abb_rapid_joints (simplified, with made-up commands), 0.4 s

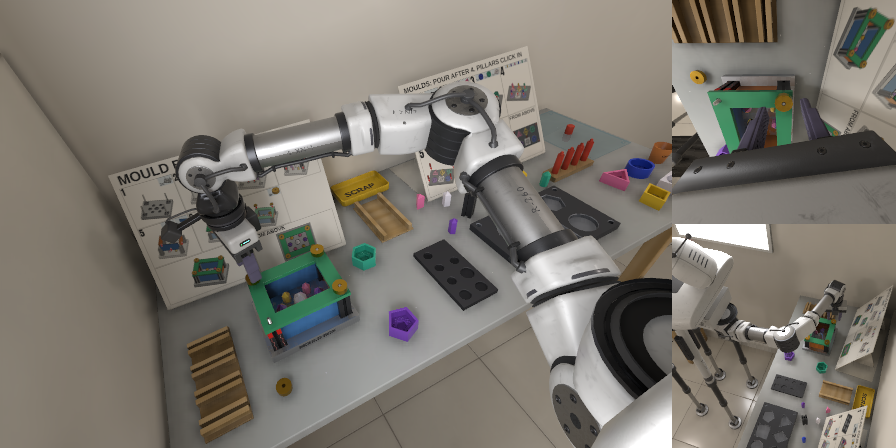R joints 17 110 -92 92 -70 87 152, 703 274 131, 0 0 -100, 98 22 0, 45. Torso joints 555. Base. Camera 237 259 597, 70 -25 -67, -43 -90 -11
MoveAbsJ [16.9,110.4,-92.2,92.3,-69.8,86.8,151.7], v10, fine, tool0;
g_MoveTo 44.8;
Set_torso [555.2];
Set_base [0.0,0.0,0.0];

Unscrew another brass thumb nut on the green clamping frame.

MoveAbsJ [17.0,109.4,-93.8,93.4,-70.9,85.0,154.9], v50, fine, tool0;
Set_base [-0.1,0.0,0.0];
